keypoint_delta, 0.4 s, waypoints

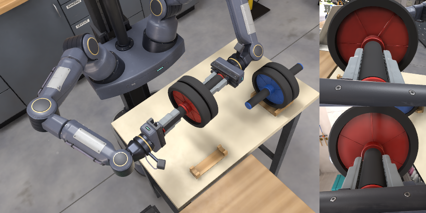R -75 810 546, 74 0 68, -1 100 0, 30. L 36 812 648, -74 -1 -67, -67 -1 74, 30. Camera 1037, -13 80 58, 99 15 0

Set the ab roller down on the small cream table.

R427588560500525500501464500 L429587562520500477479500522
